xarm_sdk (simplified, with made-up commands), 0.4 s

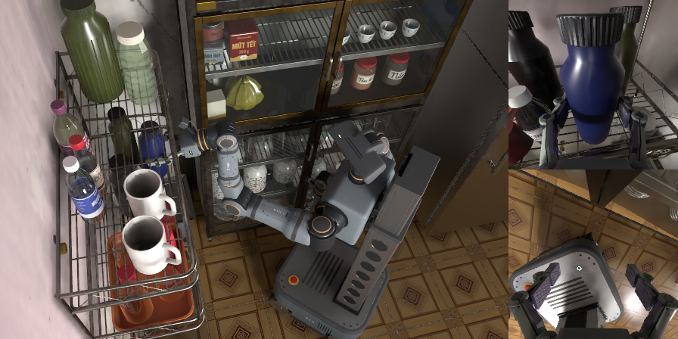R 214 -202 401, 0 0 -100, -42 -91 0, 106. L 588 392 1208, 77 58 -27, 60 -80 -1, 69. Camera -85 992 2326, 28 -51 -81, -85 -52 4
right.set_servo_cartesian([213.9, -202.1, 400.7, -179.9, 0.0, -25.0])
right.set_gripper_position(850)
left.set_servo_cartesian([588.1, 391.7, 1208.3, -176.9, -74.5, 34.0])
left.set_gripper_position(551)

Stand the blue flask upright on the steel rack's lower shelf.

right.set_servo_cartesian([213.8, -202.4, 400.8, -179.9, 0.0, -25.0])
left.set_servo_cartesian([588.6, 391.5, 1187.9, -180.1, -72.4, 37.6])
left.set_gripper_position(474)
